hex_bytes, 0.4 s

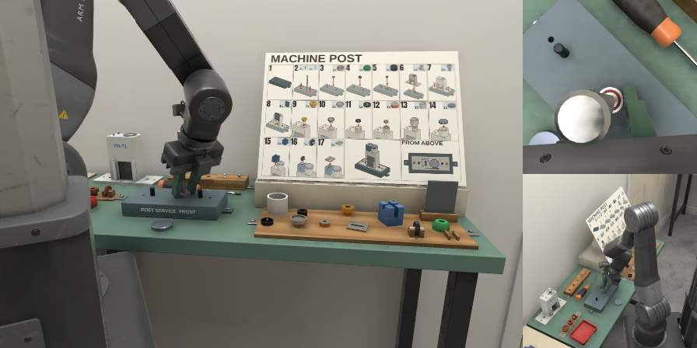R -165 256 752, -32 88 35, 74 0 67, 27. Camera 303, 0 28 96, 100 1 0

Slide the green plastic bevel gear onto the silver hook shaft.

8248037CF800800800B08
